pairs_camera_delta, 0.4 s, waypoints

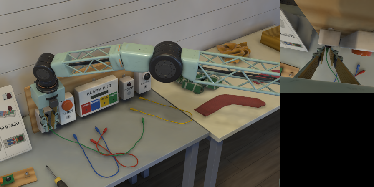R -409 142 1653, -13 72 68, 81 -32 49, 23. Camera 1127, 1 -83 -56

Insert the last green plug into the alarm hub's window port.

position x=+14 y=-9 z=-22 rotation rx=+0.5 ry=+0.5 rz=+0.2 grip=-1
